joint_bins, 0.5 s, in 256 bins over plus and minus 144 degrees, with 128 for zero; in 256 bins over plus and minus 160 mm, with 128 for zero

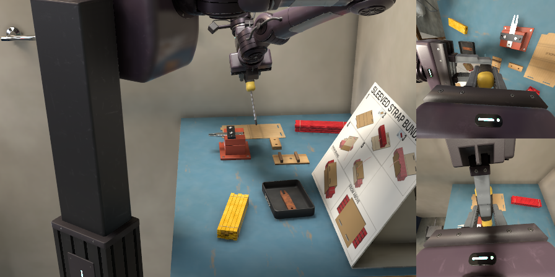R joints 89 49 -118 124 -14 -41 -84, 497 -48 236, 65 40 -64, 59 -80 9, 33. L joints 100 5 -125 64 -47 58 -74, 505 -42 247, -43 -40 -81, 69 43 -58, 29. Torso joints 910. Base. Camera -843 -795 707, 76 51 -40, 55 -84 -2

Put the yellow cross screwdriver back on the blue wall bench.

128 128 128 128 128 128 128 2 128 128 128 128 128 128 128 144 128 128 128 128
